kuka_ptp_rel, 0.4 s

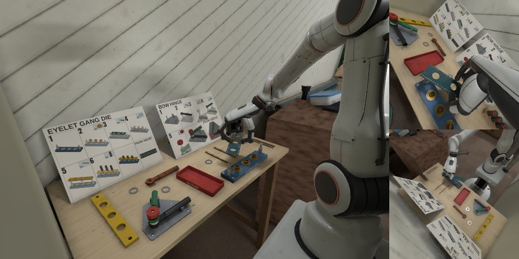R joints 42 6 121 33 58 -116, 492 -202 135, 1 1 -100, 89 46 1, 27, tips 23 33 155, 23 99 156, 9 64 89, -14 61 79, -31 59 72. Torso joints 510. Base. Camera 52 484 546, 66 -64 -39, -71 -71 -2

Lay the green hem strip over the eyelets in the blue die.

PTP_REL {A1 2.59, A2 -4.85, A3 5.67, A4 4.28, A5 -10.49, A6 12.50}
GRIP(11.8)
SET_index({index_x 1.0, index_y 0.0, index_z 0.0})
